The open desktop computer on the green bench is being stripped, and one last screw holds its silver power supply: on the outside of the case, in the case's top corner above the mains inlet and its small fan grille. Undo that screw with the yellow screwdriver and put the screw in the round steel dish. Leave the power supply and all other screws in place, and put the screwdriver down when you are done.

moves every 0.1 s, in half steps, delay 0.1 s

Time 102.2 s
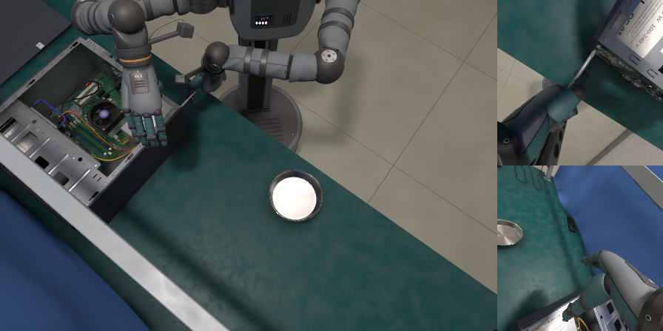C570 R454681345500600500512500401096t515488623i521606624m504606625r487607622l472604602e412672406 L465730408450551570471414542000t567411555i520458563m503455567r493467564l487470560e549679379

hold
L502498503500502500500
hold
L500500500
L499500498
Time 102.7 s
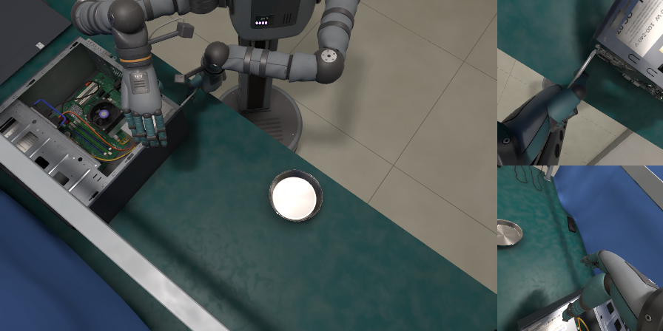C570 R454681345500600500512500401096t515488623i521606624m504606625r487607622l472604602e412672406 L466730409451551571471414542000t567411555i520458563m503455566r493467564l487470560e549679379

L498500497
L498498497
L498498497
hold
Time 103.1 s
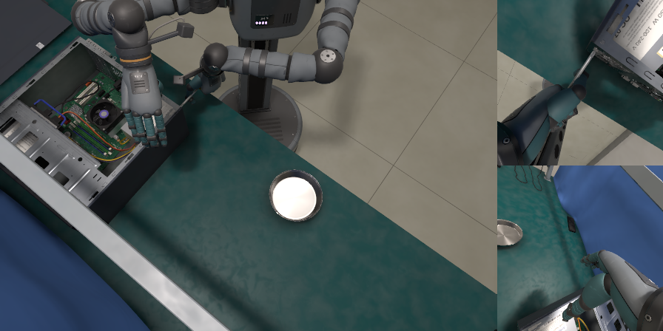C570 R454681345500600500512500401096t515488623i521606624m504606625r487607622l472604602e412672406 L465730408451551570471414542000t567411555i520458563m503455566r493467564l487470560e548679379

hold
L496490498513500518500
L494480501528500537500
L496472500539502551500
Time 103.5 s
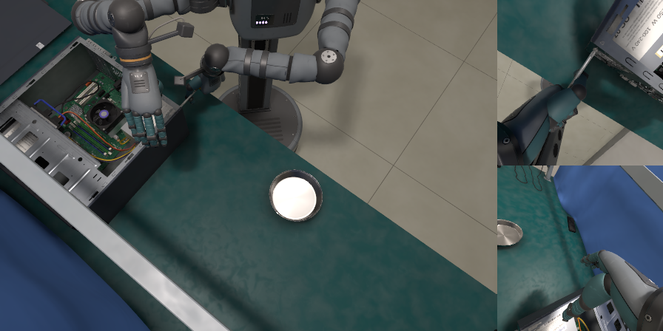C570 R454681345500600500512500401096t515488623i521606624m504606625r487607622l472604602e412672406 L464729408448546572475411538000t567411555i520458563m503455567r493467564l486470560e550681378

L496466500545502562500
L501464497550500570500e558612530
L503462493554500572500e543616546
L510462489554500572500
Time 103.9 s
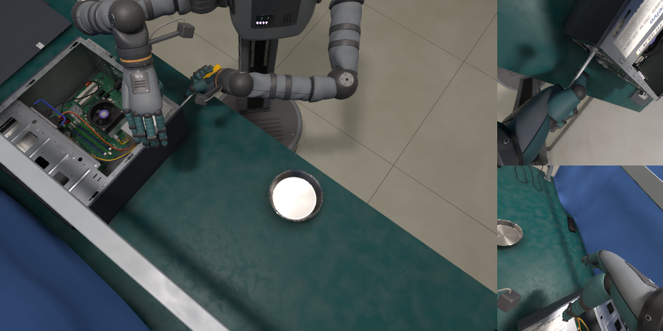C570 R454681345500600500512500401096t515488623i521606624m504606625r487607622l472604602e412672406 L463720409439494579518402506000t567411555i520458563m503455566r493467564l486470560e564702381

L514466484553500571500t498500501m503507497
L517472482552500569500t498500502e475584574
L519476481550500566500t498501503i501500501m504507497e467552553
L520480483543500558500m505505496e463528535
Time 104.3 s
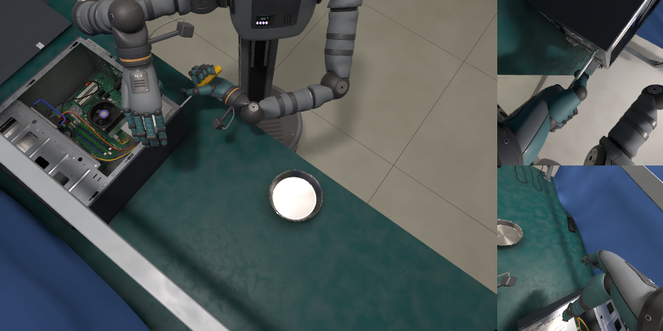C570 R454681345500600500512500401096t515488623i521606624m504606625r487607622l472604602e412672406 L467711406457435563564429471000t567412557i520458563m505460566r493467564l486470560e565725397

L519484486534500547500t499499500m503502495e463516523
L517490497518500529500t499499498m500499495e480506510
L514494510501500509500e504498495
L506500517485504488500t498499497i499500499m496495503e521480473
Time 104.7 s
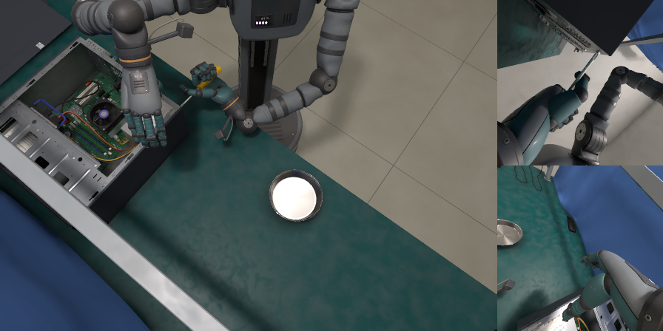C570 R454681345500600500512500401096t515488623i521606624m504606625r487607622l472604602e412672406 L471707402482411543583463457000t567412558i521458564m509464561r493467564l486470560e560730403

L496506517474506469500t498497496m496494503e529460452
L484516519456504447500t498496494m496493503
L478524521441502428500t497496495m497493503
L481532519436500419500t497497495m498493502e517376421
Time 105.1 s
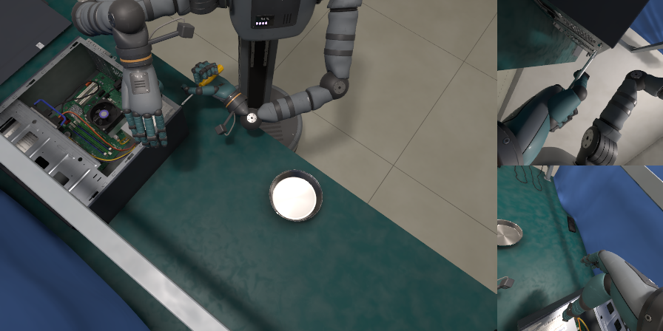C570 R454681345500600500512500401096t515488623i521606624m504606625r487607622l472604602e412672406 L469709407465428560570437465000t566411556i521458563m505460564r493467564l486470560e567721393

L486538516434500416500t496497497m500495499e487378440
L492540510435500418500e457384456
L498540504437498421500e432394474
L503536498445498430500e424414491
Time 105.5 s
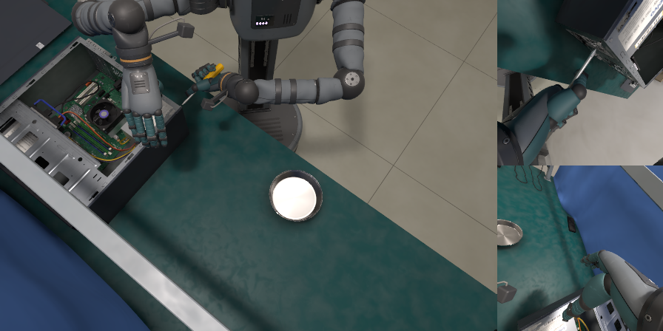C570 R454681345500600500512500401096t515488623i521606624m504606625r487607622l472604602e412672406 L465720410440495580517402507000t566411555i520458563m504454567r493467564l486470560e565695379

L505528497454498444500e427442503
L505518497470498462500e446472508
L505510497482498478500
L504504500491500489500
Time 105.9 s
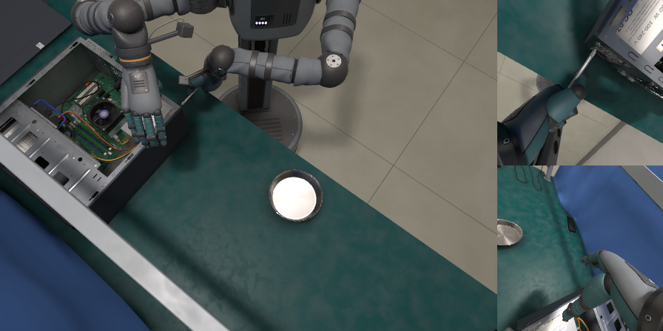C570 R454681345500600500512500401096t515488623i521606624m504606625r487607622l472604602e412672406 L465729409449546572475411539000t567411555i520458563m504454567r493467564l486470560e551681378

L501500502
hold
hold
hold
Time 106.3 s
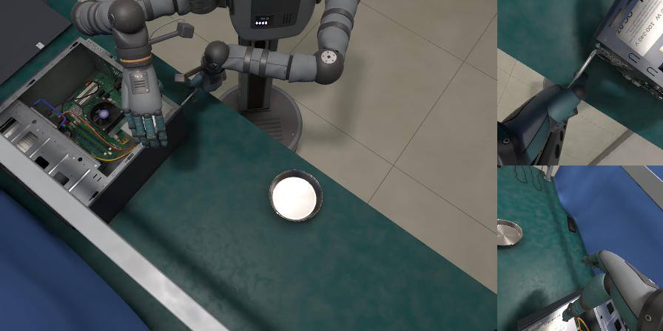C570 R454681345500600500512500401096t515488623i521606624m504606625r487607622l472604602e412672406 L466730409451552570471414543000t566411555i520458563m504454567r493467564l486470560e549679379

hold
L504500502502500499500
L503500501
L499500498
L497498499
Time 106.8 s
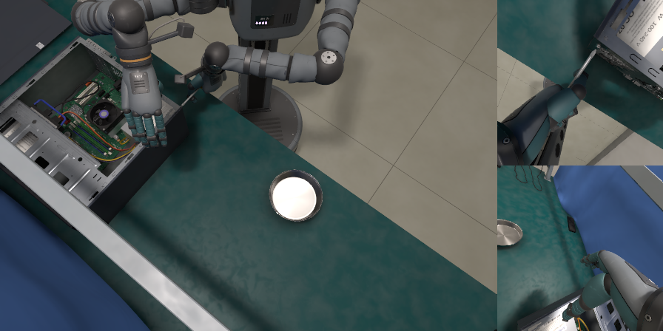C570 R454681345500600500512500401096t515488623i521606624m504606625r487607622l472604602e412672406 L466730408451551571471414542000t566411555i520458563m504454567r493467564l486470560e549680379

L499498498
L498498497
L497500495
hold
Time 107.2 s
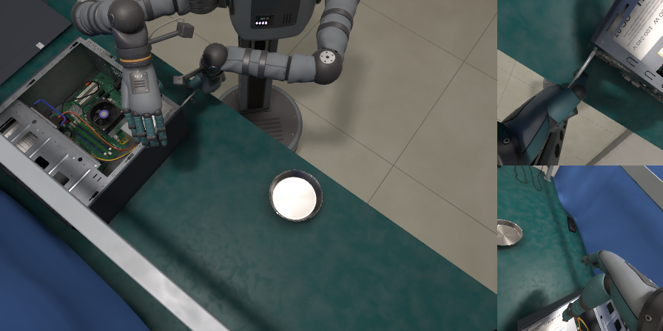C570 R454681345500600500512500401096t515488623i521606624m504606625r487607622l472604602e412672406 L465730408451551571470414542000t566411555i520458563m504454567r493467564l486470560e548680379

hold
hold
L496490500513502518500
L494480501529502539500
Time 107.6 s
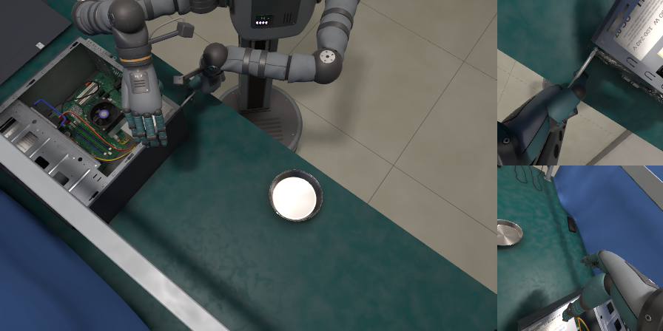C570 R454681345500600500512500401096t515488623i521606624m504606625r487607622l472604602e412672406 L465729408450550571472413541000t566411555i520458563m504454567r493467564l486470560e548680379

L494472501540502553500
L496466500545502562500
L501464497549500568500e559600527
L503462493554500572500e543598539
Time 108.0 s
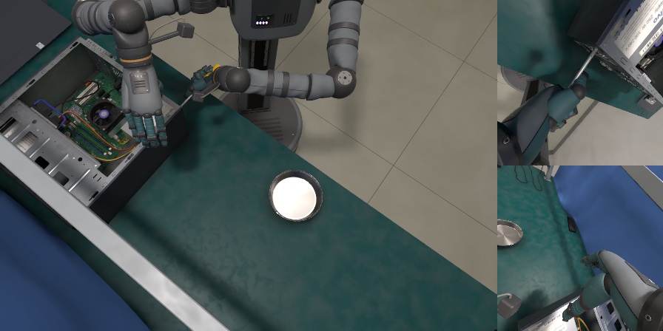C570 R454681345500600500512500401096t515488623i521606624m504606625r487607622l472604602e412672406 L463721409439502579512401511000t566411555i520458563m504454567r493467564l486470560e561697380

L510462489554500572500e520610558
L514466484554500572500
L517472482552500569500e474590572
L519476481550500566500e467554553
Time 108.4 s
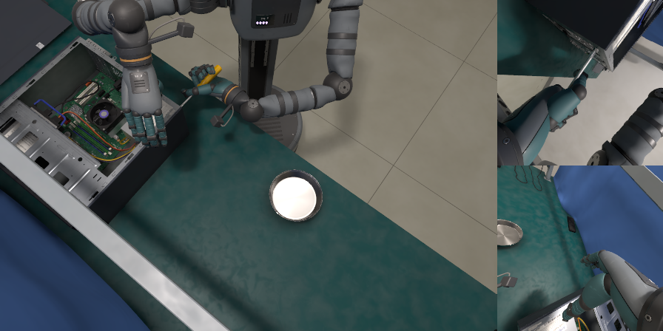C570 R454681345500600500512500401096t515488623i521606624m504606625r487607622l472604602e412672406 L466711407454441566560424474000t566411555i520458563m504454567r493467564l486470560e567720392

L519482481543500558500e463530535
L518488484533500546500e464518525
L516494495519500526500e482508513
L512498509504500507500e505498497
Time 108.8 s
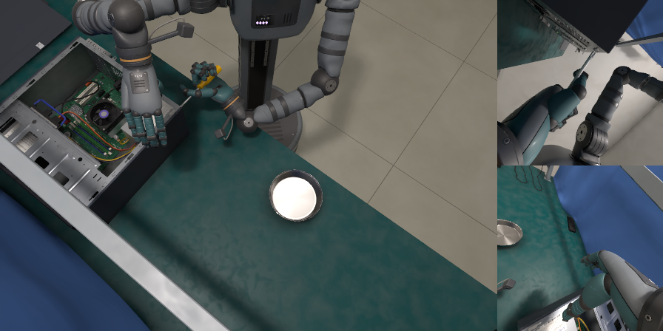C570 R454681345500600500512500401096t515488623i521606624m504606625r487607622l472604602e412672406 L471707403482412545582461458000t566411555i520458563m504454567r493467564l486470560e560729401

L505504516488504488500e521478473
L496508517474506469500
L485514518457504446500
L479524523443502427500
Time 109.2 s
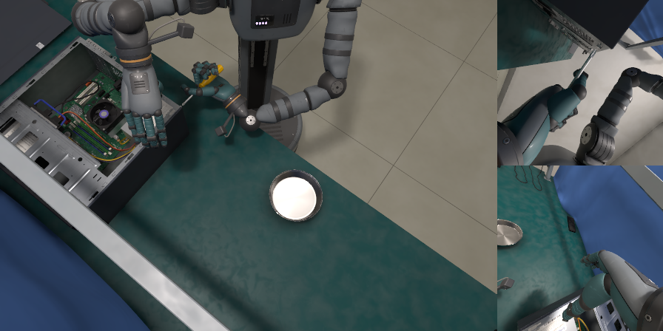C570 R454681345500600500512500401096t515488623i521606624m504606625r487607622l472604602e412672406 L470709406470423556573444462000t566411555i520458563m504454567r493467564l486470560e565725396

L482532520436502419500e513372422
L486538516435500418500e485374441
L492538510435500418500e456380459
L498540504437500421500e434398477
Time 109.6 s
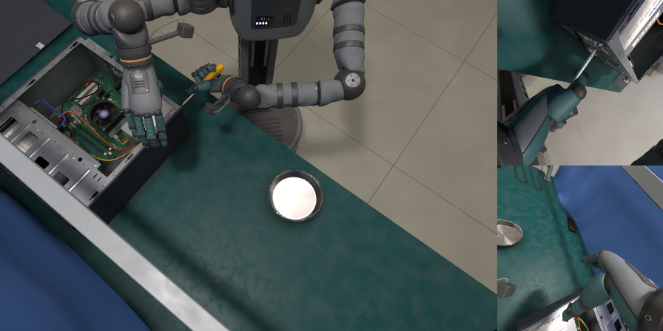C570 R454681345500600500512500401096t515488623i521606624m504606625r487607622l472604602e412672406 L465719410441486580524403500000t566411555i520458563m504454567r493467564l486470560e568700380

L502536499444498431500e426430494
L505528497455498446500e429446504
L507518496470498462500e448458506
L505510497481498477500e466480507
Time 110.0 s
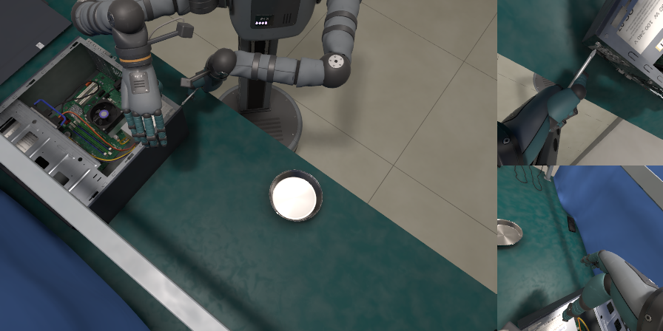C570 R454681345500600500512500401096t515488623i521606624m504606625r487607622l472604602e412672406 L465728410448543574478410537000t566411555i520458563m504454567r493467564l486470560e553682378

L502504499491500489500e480506505
L501500502498500497500
hold
hold
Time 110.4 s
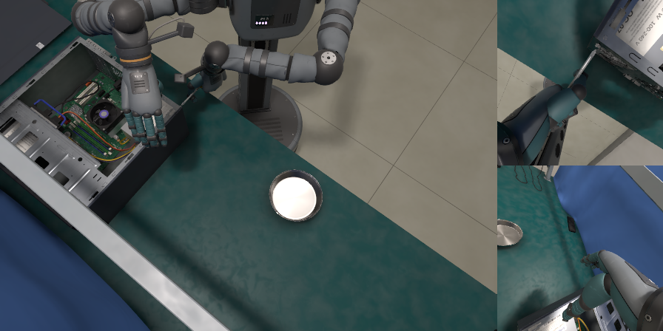C570 R454681345500600500512500401096t515488623i521606624m504606625r487607622l472604602e412672406 L466730409451552571471414542000t566411555i520458563m504454567r493467564l486470560e549680379

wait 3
L501500502502500499500
L500500500
L499500498
L498498497
